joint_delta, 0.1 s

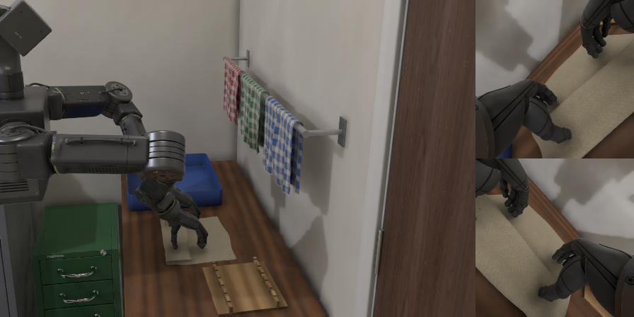R joints 93 16 -128 110 36 -64 116, 473 -23 26, 0 0 -100, 100 5 0, 56, tips 13 5 105, 18 73 106, 3 74 105, -11 74 102, -23 76 91. L joints 85 41 -120 115 27 -55 92, 485 118 23, 0 -1 -100, -98 19 0, 56, tips 13 -5 105, 17 -73 105, 4 -73 105, -10 -74 102, -23 -75 92. Torso joints 701. Base. Camera 205 -1436 781, 26 91 -33, 96 -27 2

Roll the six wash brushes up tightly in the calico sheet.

R500500500500500500500499t500500500i500500500m500500500r500500500l500501500 L499500500497500502499501t500500500i500500500m500501500r500500500l500500500
